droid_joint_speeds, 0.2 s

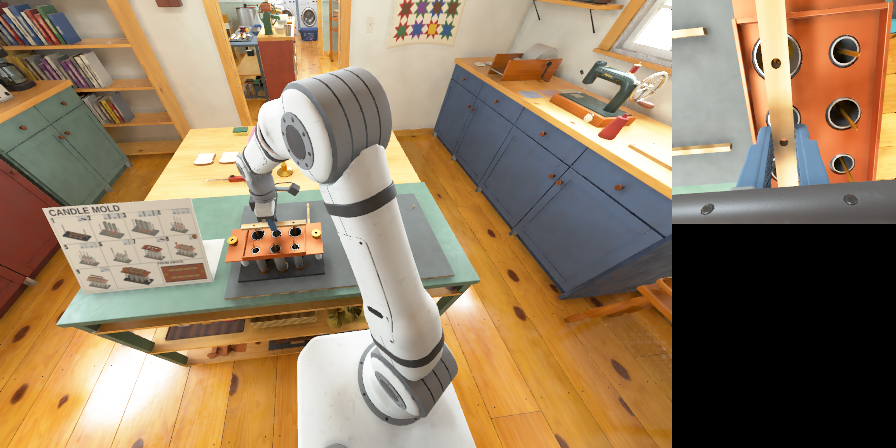R joints -33 26 104 0 50 124, 497 280 192, 0 0 -100, -100 2 0, 17. Torso joints 511. Base. Head -7 49. Camera 1 140 739, 65 -8 -75, -12 -99 0

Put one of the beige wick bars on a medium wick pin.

[0.00, 0.04, 0.03, 0.00, -0.07, -0.03, 0.92, 0.000, 0.000, 0.000, 0.00, 0.00, 0.00]
